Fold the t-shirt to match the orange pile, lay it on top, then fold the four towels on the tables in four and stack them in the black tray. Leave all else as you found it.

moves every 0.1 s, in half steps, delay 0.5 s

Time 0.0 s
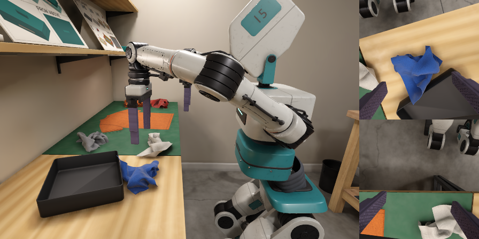C517 R511564508500600500488500401128e561509563 L468564408500600500489500401128e520508355

hold
B500500498
B501500493
B502500486
B502500478
L499500502 B502500471
R502500501 B503500464
B504500457
B505500451
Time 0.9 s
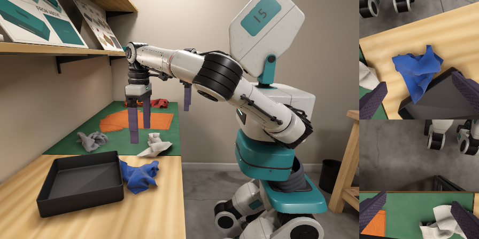C517 R512564509500600500487500401128e562509563 L467564410500600500487500401128e519508356

L501500503 B506500446
B506499441
R501500503 B506499435
B507500431
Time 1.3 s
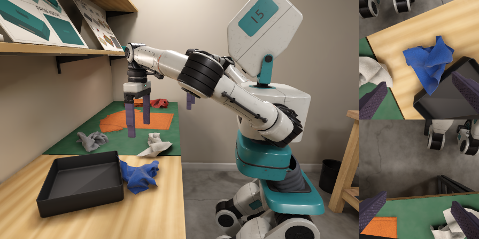C517 R516564516500600500479500402128e571509566 L464564421500600500479500402128e511508363

B507500427
B507499424
B508499421
B508500419
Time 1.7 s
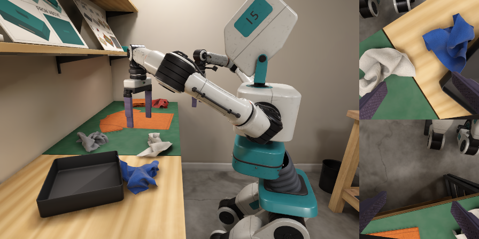C517 R529564531500600500461500408128e589509570 L460564448500600500461500408128e497508380

B508500418
L500500500 B508499417
B508499417
B508499417
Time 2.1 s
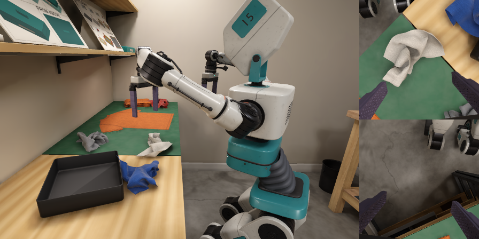C517 R545564544500600500444500417128e615509570 L461564476500600500444500417128e482508405

B508500418
B508500420
B507499423
B507499426
